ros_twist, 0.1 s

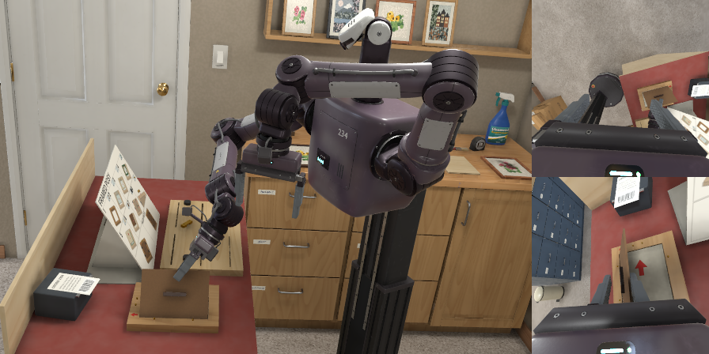R 490 -117 127, 66 7 -75, -37 -83 -41, 33. L 424 182 469, 0 0 -100, 70 -71 0, 110. Base. Camera 985 1108 1020, -47 -78 -41, -88 47 9

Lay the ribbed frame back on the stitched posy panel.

right_twist: {linear: {x: 0.000, y: 0.000, z: 0.000}, angular: {x: 0.00, y: 0.00, z: 0.00}}
right_gripper: {position: 0.042}
left_twist: {linear: {x: 0.000, y: 0.000, z: 0.000}, angular: {x: 0.00, y: 0.00, z: 0.00}}
left_gripper: {position: 0.110}
cmd_vel: {linear: {x: 0.000, y: 0.000}, angular: {z: 0.00}}
